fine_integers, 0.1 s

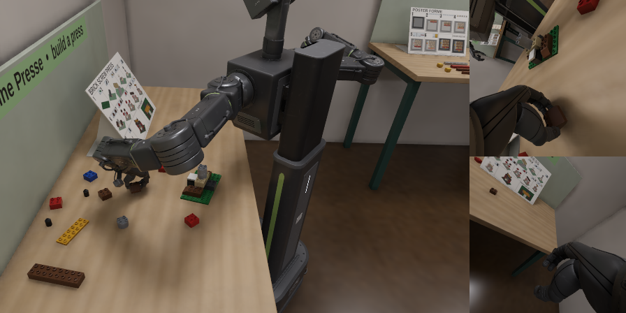R 199 -480 202, 0 0 -100, 95 32 0, 34, tips 13 16 105, 20 62 105, 6 63 105, -8 34 55, -18 32 50. L 257 418 27, 37 1 -93, 32 94 13, 26, tips 13 -20 104, 21 -58 105, 6 -59 105, -8 -34 48, -18 -34 43. Base. Camera -466 937 737, 46 -69 -56, -80 -59 8
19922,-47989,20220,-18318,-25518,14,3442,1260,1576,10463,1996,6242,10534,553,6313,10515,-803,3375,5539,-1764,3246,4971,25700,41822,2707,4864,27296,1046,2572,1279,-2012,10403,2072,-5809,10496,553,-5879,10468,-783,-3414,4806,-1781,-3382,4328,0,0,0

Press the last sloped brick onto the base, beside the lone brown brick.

19925,-47986,20219,-18320,-25519,12,3485,1246,1578,10459,1995,6259,10532,555,6317,10511,-806,3381,5545,-1786,3286,4938,25450,41537,1792,5078,27248,878,1115,1479,-4212,9703,1872,-4609,10096,453,-4779,10068,-883,-3513,4708,-1780,-3479,4230,-2,0,0
